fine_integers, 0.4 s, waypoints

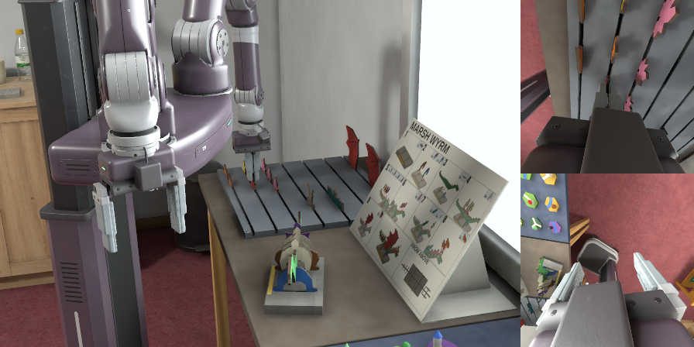R 165 -439 288, 0 0 -100, -71 -71 0, 94. L 96 454 35, 0 1 -100, 91 42 0, 7. Base. Camera 553 -1306 719, -23 91 -35, 97 23 -4
16497,-43890,28834,29041,-11980,47,9400,9588,45439,3532,-16942,-26421,-106,660,0,0,0

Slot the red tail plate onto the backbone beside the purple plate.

16506,-43890,28833,29037,-11979,46,9400,9590,45368,4224,-16939,-26424,-115,0,-17,-11,-1
